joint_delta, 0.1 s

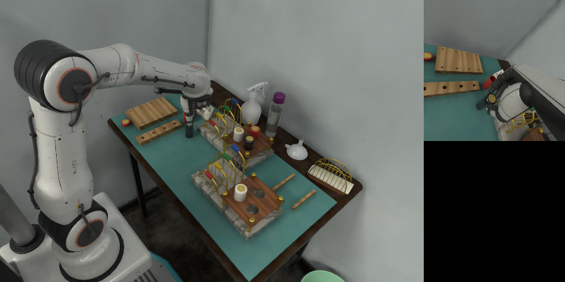R joints -12 7 115 31 38 -75, 578 215 111, 1 2 -100, 68 74 2, 28, tips 22 42 176, 34 93 178, 9 90 177, -14 61 80, -31 59 73. Torso joints 362. Base. Camera 44 -465 808, 51 52 -69, 75 -66 5

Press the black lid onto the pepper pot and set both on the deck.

R500501502504497497485t502516496i499491498m500494498r500500500l501500501 B500500500
